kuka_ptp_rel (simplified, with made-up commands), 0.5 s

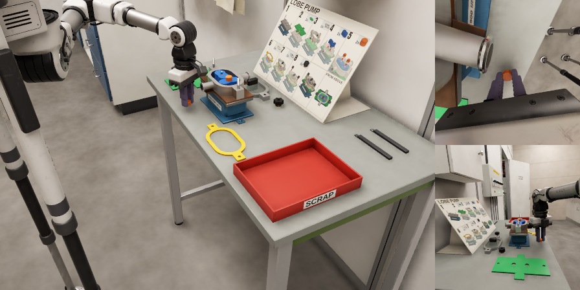R joints -49 95 95 126 88 83 3, 617 -93 29, -1 1 -100, -98 -18 1, 19. Torso joints 607. Camera -76 -941 633, 56 58 -58, 70 -71 -3

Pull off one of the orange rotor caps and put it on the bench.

PTP_REL {A1 0.54, A2 -1.25, A3 2.54, A4 -0.55, A5 2.36, A6 -1.30, A7 -0.13}
GRIP(0.1)
